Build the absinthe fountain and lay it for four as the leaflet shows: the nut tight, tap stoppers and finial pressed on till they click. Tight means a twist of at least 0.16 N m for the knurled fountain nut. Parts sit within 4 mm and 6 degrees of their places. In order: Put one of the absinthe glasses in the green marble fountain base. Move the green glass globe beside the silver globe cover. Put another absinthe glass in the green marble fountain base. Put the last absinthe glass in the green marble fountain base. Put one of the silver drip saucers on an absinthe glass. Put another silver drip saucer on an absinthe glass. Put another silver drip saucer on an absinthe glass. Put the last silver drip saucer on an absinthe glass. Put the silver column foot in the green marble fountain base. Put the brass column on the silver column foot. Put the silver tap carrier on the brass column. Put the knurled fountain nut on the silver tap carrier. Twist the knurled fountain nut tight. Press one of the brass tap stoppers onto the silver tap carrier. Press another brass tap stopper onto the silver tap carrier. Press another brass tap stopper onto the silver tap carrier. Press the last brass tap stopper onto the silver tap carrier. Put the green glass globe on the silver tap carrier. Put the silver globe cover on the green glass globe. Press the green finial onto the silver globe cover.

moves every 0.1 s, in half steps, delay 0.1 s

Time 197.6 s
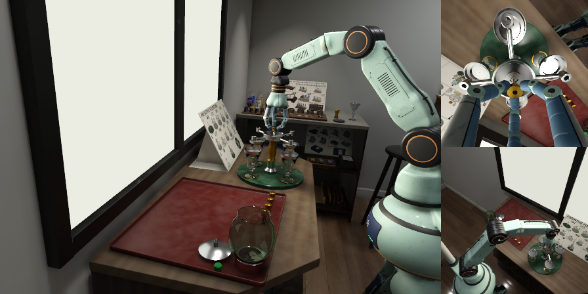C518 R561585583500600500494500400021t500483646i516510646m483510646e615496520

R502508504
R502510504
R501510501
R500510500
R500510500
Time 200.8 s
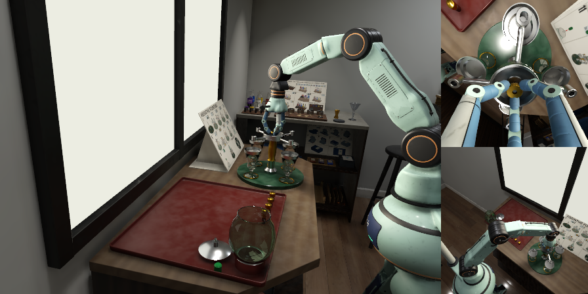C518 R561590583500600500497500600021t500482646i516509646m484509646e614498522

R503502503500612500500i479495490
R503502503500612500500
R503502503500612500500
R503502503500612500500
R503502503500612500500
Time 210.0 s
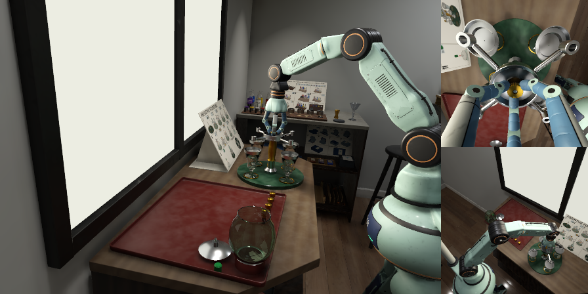C518 R560591584499600500578500437021t500482646i516509646m484508647e614498522

R501498501501462499500t500497500i503501500m498502500
R501500501501432499500t500496500i505502500m497503500
R501500501500406500500t500494500i506503500m496505499
R500500500500394500500m496505499
R500500500500390500500i502502500m498503499
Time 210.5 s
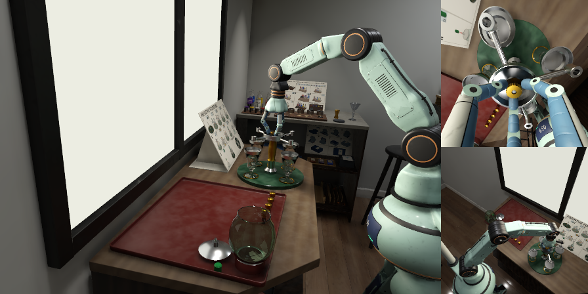C518 R561591584500600500598500481030t500477646i520512647m479511647e614498522

R501500499500392500500
R500500500500392500500m501500500
R500500500500392500500
R500500500500390500500
R500500500500390500500
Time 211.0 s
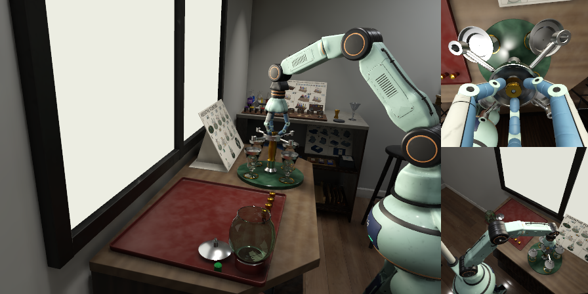C518 R561591584499600500567500574036t500474646i522513647m477513646e614498522

R500500500500392500500
R500500500500392500500
R500500500501394499500
R500500500501392499500
R500500500500392500500
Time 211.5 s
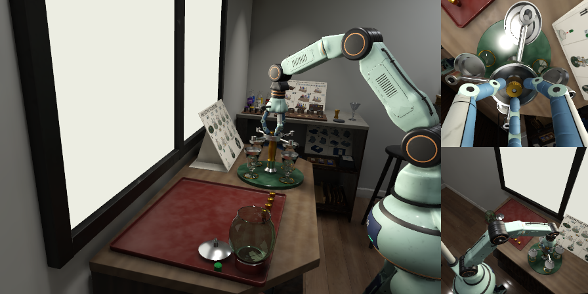C518 R561591584499600500472499596036t500474646i522513647m478513646e614498522

R500500500499390499500
R500500500499392499500
R500500500500392500500
R500500500500392500500
R500500500501392499500
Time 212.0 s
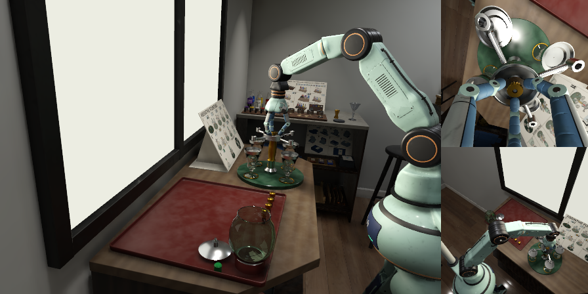C518 R561591584499600500403499526036t500474646i522513647m478513646e614498522

R500500500501392499500
R500500500500390500500
R500500500500390500500
R500500500500394500500
R500500500500392500500t500505500i496497500m504497500
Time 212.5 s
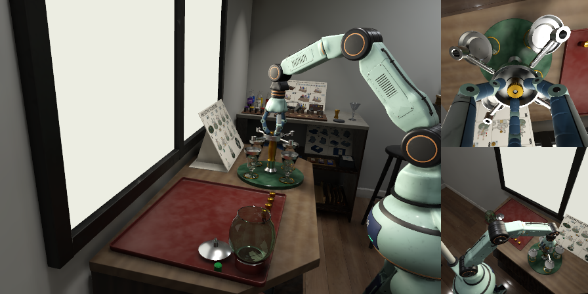C518 R561591584499600500427500432036t500474646i522513647m478513646e614498522

R500500500500390500500
R500500500500390500500i496497500
R500500500501392499500t500505500i496497500m504498500
R500500500501400499500i496497500m504498500
R500500500500436500500t500504500i495498500m500501500
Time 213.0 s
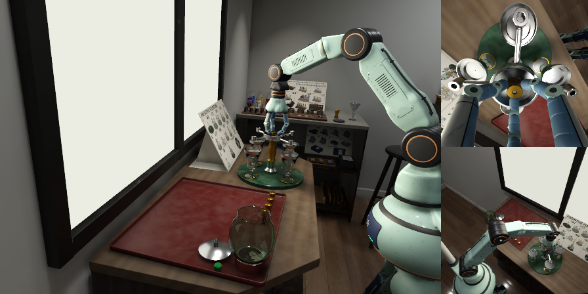C518 R561591584500600500520500402026t500480646i518510647m481510647e614498522

Rt500502499i496497498m505498498
Rt500508496i489493494m512494494
R500500500500500500500t500511494i486490491m517491491
Ri487491492
R500500500500508500500m515492492
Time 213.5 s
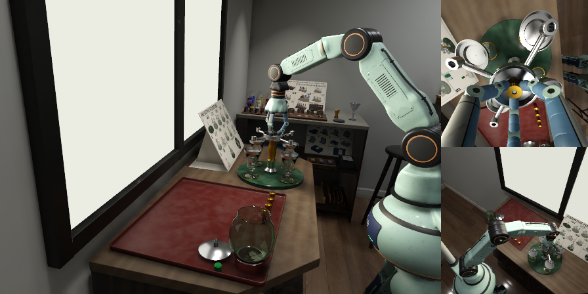C518 R561591584500600500547500412022t500482646i515510646m482510646e614498522

R500498500500546500500
R500498500500586500500
R500498500501606501500t500511495i486491492m515490492
R500498500501612501500t500513494i483490490m517489491
R501498501500610500500t500514494i481490489m518488490
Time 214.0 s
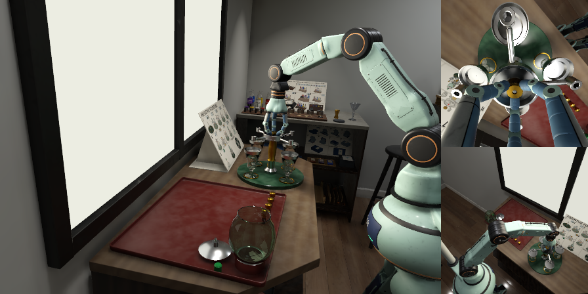C518 R561591584499600501484500401022t500482646i516509646m483510646e614498522

R500498503499610501500t500515493i480489488m519487489
R500498503499610501500
R501498501500610500500m518487489
R500500500500612500500
R500498500500610500500
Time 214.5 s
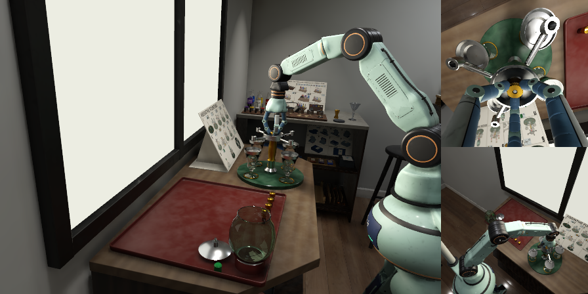C518 R561591584500600500407500463021t500483646i517509646m483510646e614498522

R500498503500610500500
R500500503500610500500
R501498501501610501500i479490488
R501498501501610501500
R500500503499610501500
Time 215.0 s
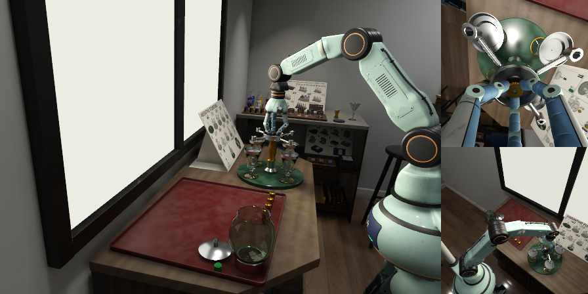C518 R561591584500600500421500561021t500482646i517508646m484510646e614498522

R500500503499612501500i478491488m517487490
R500498503500610500500
R501498501500610500500
R501500501501610501500
R501500501501610501500
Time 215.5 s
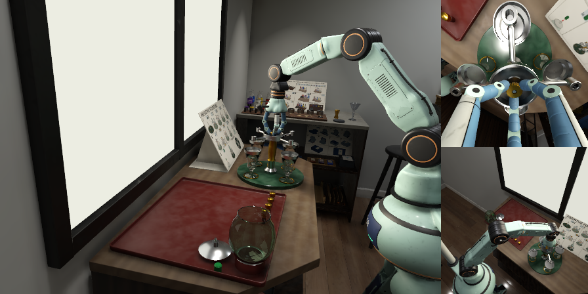C518 R561591584500600500513500599021t500482646i516509646m483509646e614498522

R501498501500612500500
R501500501500612500500
R501500501500610500500
R501498501500610500500i481490489m519488489
R501500501500612500500
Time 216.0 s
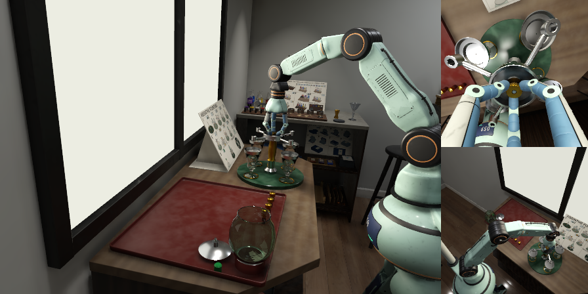C518 R561591584500600500592500539021t500482646i515509646m482508646e614498522

R501500501500610500500
R501498501500610500500
R501500501500604500500
R500500500500572500500t500516492i482489489
R500498500500536500500
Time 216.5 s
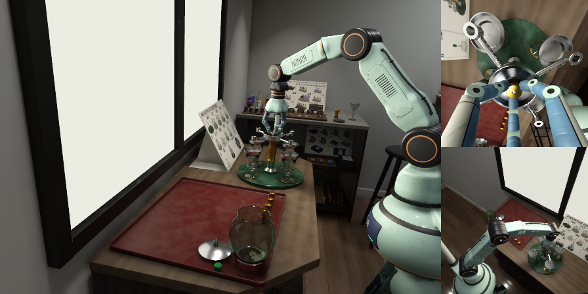C518 R561591584500600500584500445021t500482646i515509646m482508647e614498522

R500500500500514500500t500513494i485490491m516490491
Rt500511495i487492493m513492493
hold
Ri487492493
Rt500508496i490494495m510493495
R501500501500498500500t500503499i497498499m504498499
R501500501500494500500t500499500i501500500m499500500
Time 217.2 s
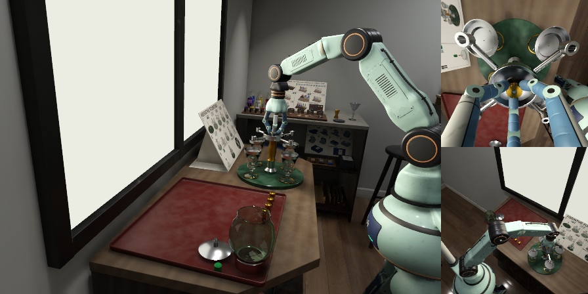C518 R561591584499600500578500437022t500482646i516509646m482509647e614498522

R500500500500480500500t500497500i503502500m497501500
R500500500500462500500t500495500i504502500m496502500
R500500500500432500500t500494500i506503500m496504500
R500500500501406499500m498503500
R500500500501396499500t500498500
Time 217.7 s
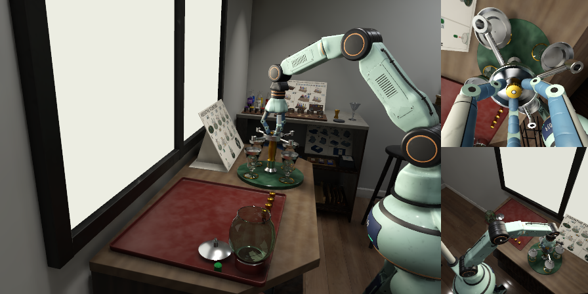C518 R561591584500600500596500473034t500475647i521512647m477512647e614498522

R500500500500392500500
R500500500500390500500
R500500500500392500500
R500500500500392500500
R500500500500392500500
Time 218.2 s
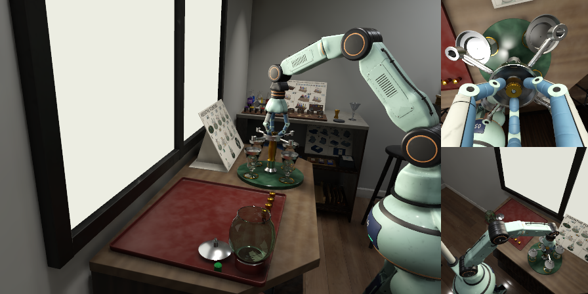C518 R561591584500600500574500567036t500474647i523513647m477513647e614498522

R500500500500392500500
R500500500500394500500
R500500500500392500500
R500498500499392499500
R500498500500390497500
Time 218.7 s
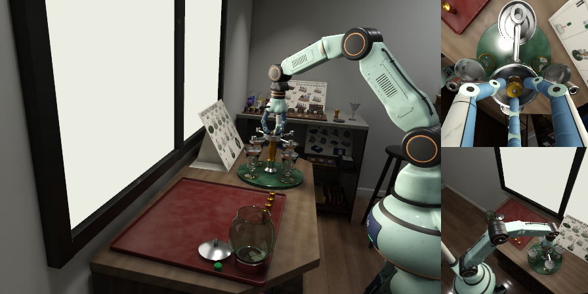C518 R561591584499600500482500598036t500474647i523513647m477513647e614498522

R499500501500392500500
R500502500500392500500
R500500500500392500500
R500500500500390500500
R500500500500392500500
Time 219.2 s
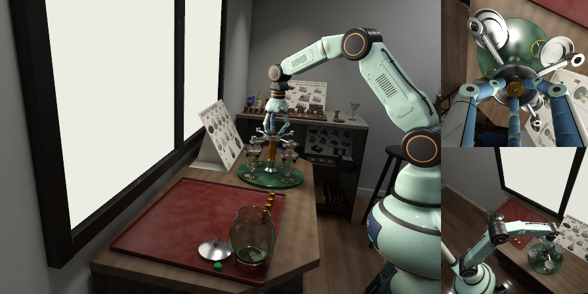C518 R561591584499600500406499535036t500474647i523513647m477513647e614498522

R500500500501392499500
R500500500501392499500
R500500500500392500500
R500500500500392500500
R500500500500392500500
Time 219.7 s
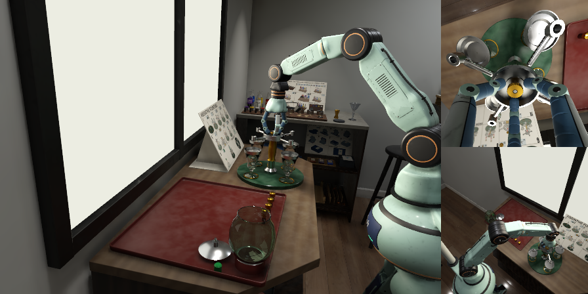C518 R561591584499600500421499439036t500474647i523513647m477513647e614498522

R500500500501392499500t500505500i495497500m505497500
R500500500501392499500
R500500500500392500500t500505500m505497500
R500500500500390500500t500505500i495497500m506497500
R500500500500398500500t500505500i495497500m502500500
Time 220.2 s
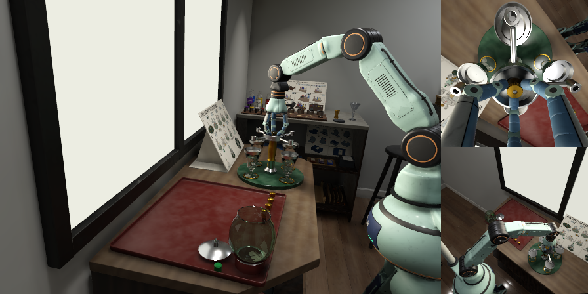C518 R561591584499600500511500401027t500479647i518511647m481510647e614498522

R500500500500438500500t500505500i499500500
R500500500500478500500t500503498i495497497m507497497
Rt500509495i488492493m515492492
R501500499500500500500t500514492i481488488m523488487
Rt500516492i480488488m523487486
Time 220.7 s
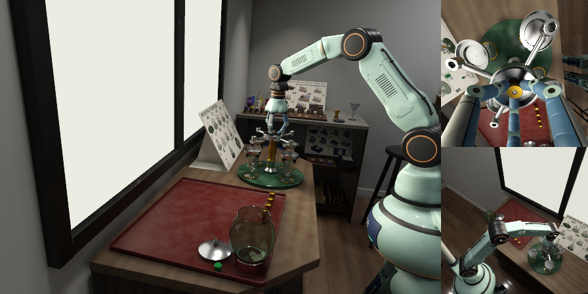C518 R561591584499600500547500412022t500482646i516509646m482509647e614498522

R500498500500508500500i480490489
R500498500500546500500m522488487
R500498500500586500500m522487487
R500498500500606500500i480491489
R500498500500610500500
